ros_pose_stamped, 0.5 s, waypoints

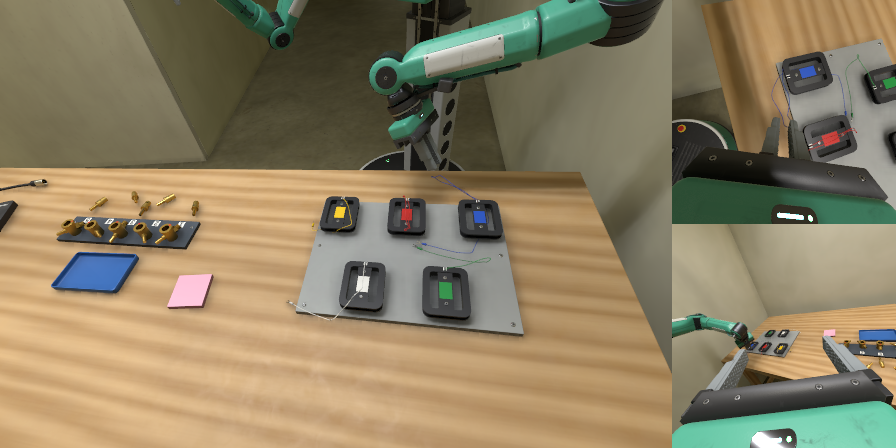R 575 -229 405, 40 90 -16, 90 -42 -15, 110. L 480 404 106, -8 51 -86, 99 16 1, 13. Camera 1005 723 586, -40 -55 -74, -71 70 -13
right_pose: {position: {x: 0.5752, y: -0.2292, z: 0.4050}, orientation: {x: -0.666, y: -0.367, z: -0.516, w: 0.395}}
right_gripper: {position: 0.1100}
left_pose: {position: {x: 0.4801, y: 0.4044, z: 0.1059}, orientation: {x: -0.622, y: -0.736, z: -0.175, w: 0.202}}
left_gripper: {position: 0.0130}

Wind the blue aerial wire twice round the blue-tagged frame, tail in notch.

right_pose: {position: {x: 0.5758, y: -0.2308, z: 0.4052}, orientation: {x: -0.663, y: -0.372, z: -0.515, w: 0.396}}
left_pose: {position: {x: 0.4777, y: 0.4105, z: 0.1029}, orientation: {x: -0.619, y: -0.740, z: -0.170, w: 0.202}}
